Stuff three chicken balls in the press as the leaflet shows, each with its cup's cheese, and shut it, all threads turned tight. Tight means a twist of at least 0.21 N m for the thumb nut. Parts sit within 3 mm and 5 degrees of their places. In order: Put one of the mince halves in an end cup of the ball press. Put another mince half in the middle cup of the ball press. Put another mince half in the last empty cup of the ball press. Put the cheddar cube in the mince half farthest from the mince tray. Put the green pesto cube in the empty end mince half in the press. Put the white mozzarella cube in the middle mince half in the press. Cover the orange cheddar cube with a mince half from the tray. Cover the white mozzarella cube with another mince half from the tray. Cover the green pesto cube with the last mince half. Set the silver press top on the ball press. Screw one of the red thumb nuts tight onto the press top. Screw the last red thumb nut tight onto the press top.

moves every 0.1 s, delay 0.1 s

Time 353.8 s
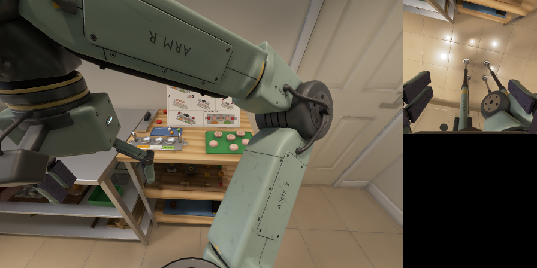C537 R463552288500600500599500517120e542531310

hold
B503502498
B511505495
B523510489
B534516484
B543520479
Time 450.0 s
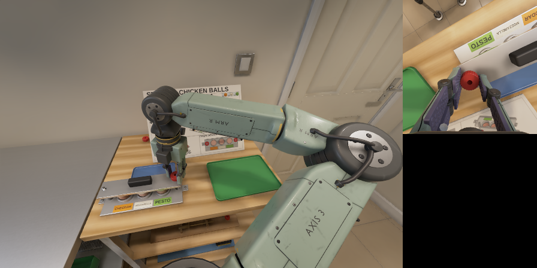C537 R480596327500600500414500550030e565545298

R500499499500553500500e501504502
R500499499500544501500e501502500
R500499499500526501500
R500499499500510500500
hold
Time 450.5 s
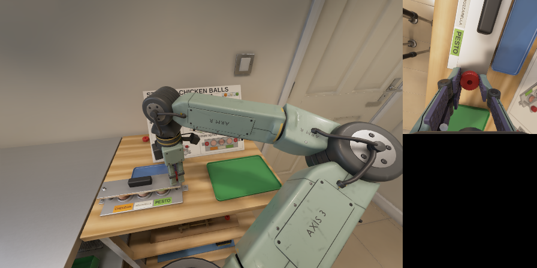C537 R480596327500600500461500592030e565545297

hold
R500499499500499500510
R500499499500499500509
hold
R500500500
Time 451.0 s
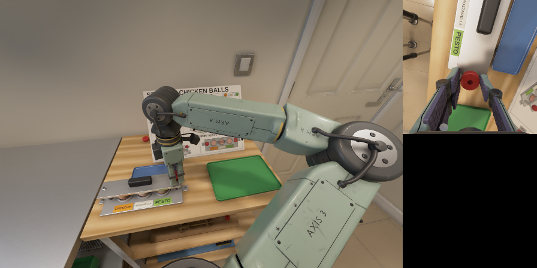C537 R480596326500600500461500592039e565545297

R500500501500497500500
R500500500500480500500
R500500500500461500500
R499501500500449500500e500531518
R499501500500444500500e499520512
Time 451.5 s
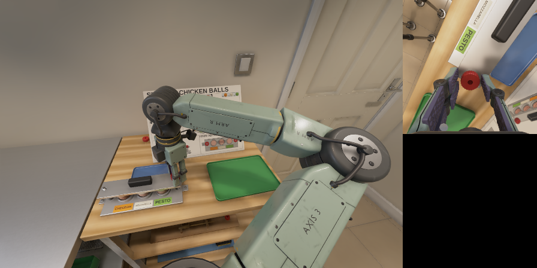C537 R480596327500600500429500570039e565549300

R500500500500441500500e500507504
R500499500500440500500e500501501
R500500500500441500500e500500500
R500501500500440500500e500499499
R500500499500440500500e500502501
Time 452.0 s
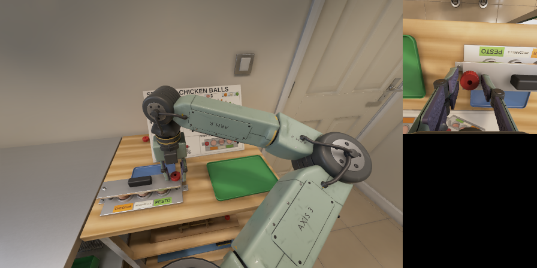C537 R480596327500600500405500468039e565555303

R500500499500441500500e500502501
R500500500500441500500e501498499
R500500500500440500500e501495497
R500500500500440500500e501499499
R500500500500440500500e501501500
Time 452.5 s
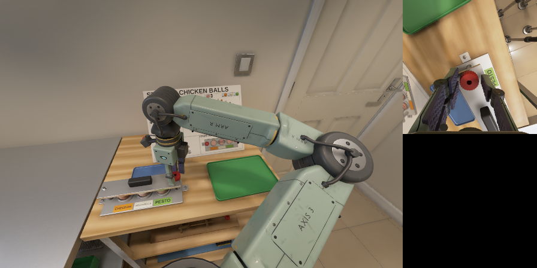C537 R480596326500600500498500400039e565554303

R500500500500441500500e501499499
R500500500500442500500e501501500
R501500500500442500500e501504501
R500500500500440500500e501499499
R500500500500442500500e500498499
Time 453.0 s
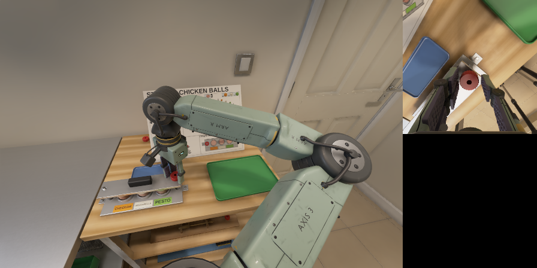C537 R480596326500600500589500455039e565554303

R500500500500442500500e501503501
R500500501500440500500e501501500
R500500501500441500500e500498499
R500500500500447500500e500502501
R500500500500456500482
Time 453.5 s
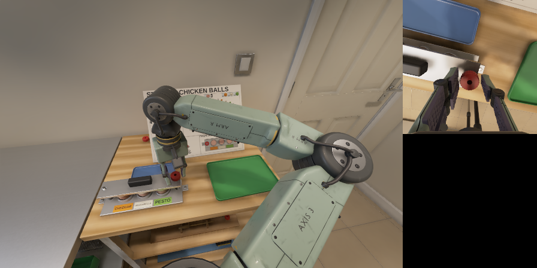C537 R480596327500600500587500549039e565554303

R500500500500474500500
hold
R500500500500499500500
hold
hold
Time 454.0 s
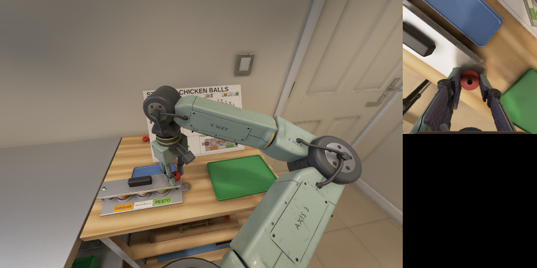C537 R480596327500600500567500574031e565558305

hold
hold
R500500500500503500500
R500500500500520500500e502486492
R500500500500539500500
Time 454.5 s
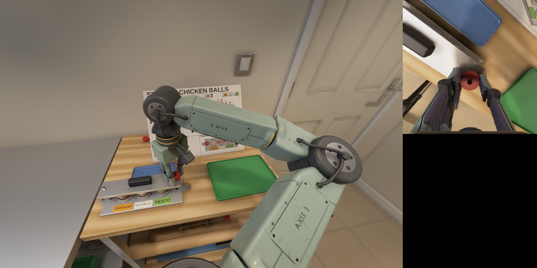C537 R480596326500600500576500565030e565556304

R500500500500551500500
R500500500500557500500
R501500500500558500500e498480488
R501500500500560500500e500496497
R501500500500559500500e500501500
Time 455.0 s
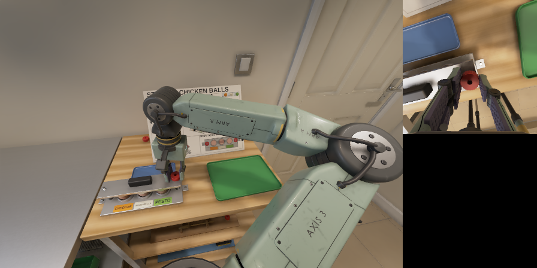C537 R480596327500600500598500478030e565546298

R501500499500559500500e499497498
R501500499499559500500e500499499
R501500499499559500500e500504503
R501500499499560500500e500502501
R501499499499560500500e499497498
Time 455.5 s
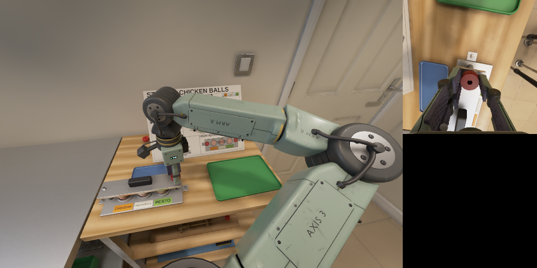C537 R480597326500600500524500403030e565546298

R501499499499560500500e499499499
R501499499499559500500e500504503
R500499499499559500500e500503503
R500499499499559500500e500501501
R500499499499560500500e500500500
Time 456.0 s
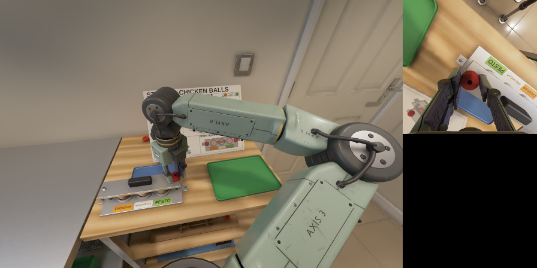C537 R480596327500600501417501444030e565545298

R500499499499560500500e500502502
R500499499499558501500e501501500
R500499499499559501500e500501500
R500499499500559501500e501501499
R500499499500558501500e501504501
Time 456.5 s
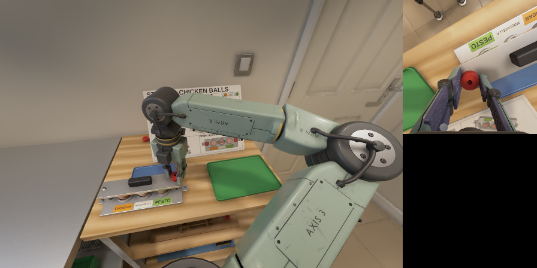C537 R480597327501600500414500550030e565545297

R500499499500553501500e501498497
R500499499500545501500e501502500
R500499499500527501500e501506502
R500499499500509501500
hold
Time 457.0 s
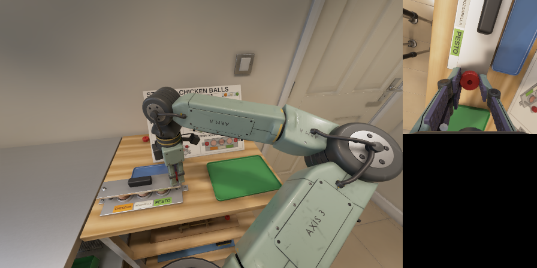C537 R480597327500600500461500592030e565546298

hold
R500499499500499500510
R500499499500499500509
hold
hold
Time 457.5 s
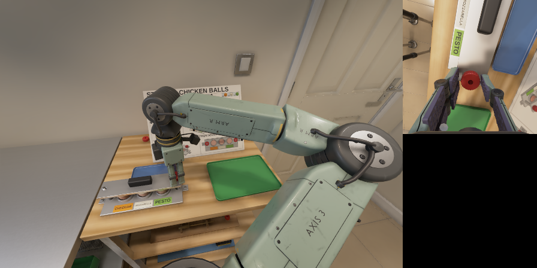C537 R480596326500600500461500592039e565546298

R499500501500489500500
R499500500500471500500
R500500500500455500500e500527516
R500501500500446500500e500521512
R500501500500443500500e499510506
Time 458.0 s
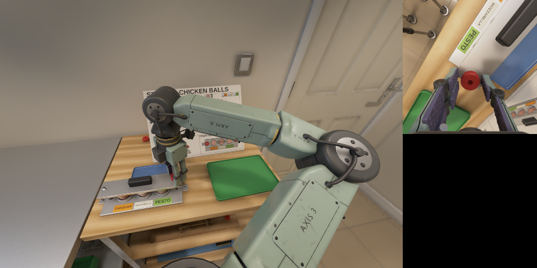C537 R480596326500600500415500553039e565554303

R500500499500441500500e500503502
R500500500500441500500e501499499
R500500500500440500500e500498499
R500500500500441500500e500502501
R500499500500442500500e500501501
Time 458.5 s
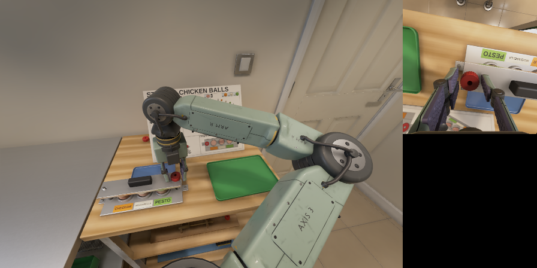C537 R480596326500600500410500457039e565554303

R500500500500442500500e501499499
R500500500500440500500e501497498
R500500500500440500500e501500499
R500500500500441500500e501498498
R500500500500440500500e501499499
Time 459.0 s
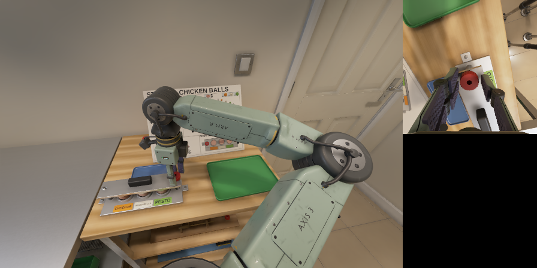C537 R480596326500600500498500400039e565554303

R500500500500441500500e501502501
R500500500500440500500e501501500
R500500500500440500500e502499498
R500500500500441500500e500502501
R500500500500442500500e501503501
